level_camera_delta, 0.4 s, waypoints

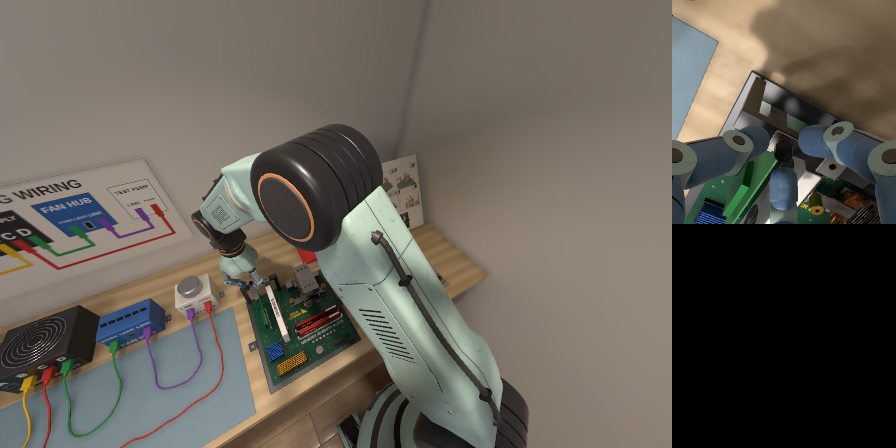R -253 582 351, 0 100 0, 88 0 48, 23, tips 0 -19 146, 17 10 146, -17 10 147. Base. Camera 697, 0 70 71, 100 0 0

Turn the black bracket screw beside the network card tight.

R501499500499397500501t500499500i501501500m500500500 B499500500
